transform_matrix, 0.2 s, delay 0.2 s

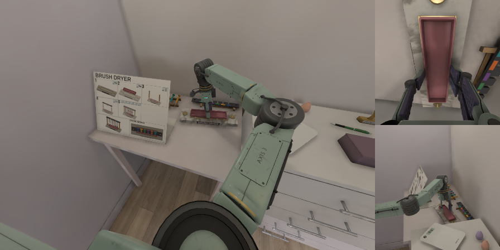R 814 68 54, 4 -19 -98, 99 16 1, 54. Base. Camera 234 23 511, 68 20 -71, 28 -96 0
matrix: -0.156 0.987 0.037 0.814 0.969 0.160 -0.186 0.068 -0.190 0.007 -0.982 0.054; gripper: 0.054
base: 0.000 0.000 0.000

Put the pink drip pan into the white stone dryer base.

matrix: -0.156 0.987 0.037 0.814 0.969 0.160 -0.186 0.068 -0.189 0.007 -0.982 0.052; gripper: 0.068
